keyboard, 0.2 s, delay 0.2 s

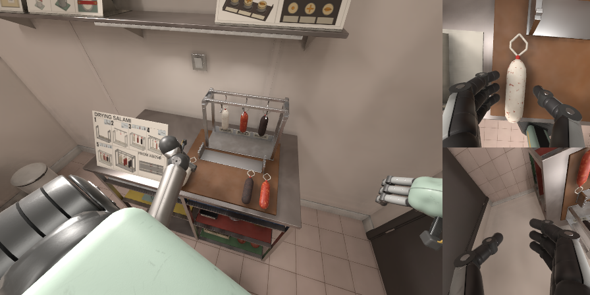R 451 390 191, 27 87 41, -84 1 55, 45, tips 0 -32 145, 23 31 146, 0 31 147, -23 31 146. L -179 668 500, 6 96 28, 96 2 -28, 58, tips 0 38 145, 23 -37 146, 0 -37 146, -23 -36 146. Base. Camera 1587, 0 72 69, 100 0 0

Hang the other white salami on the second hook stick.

L> d1 f9 w2 k1
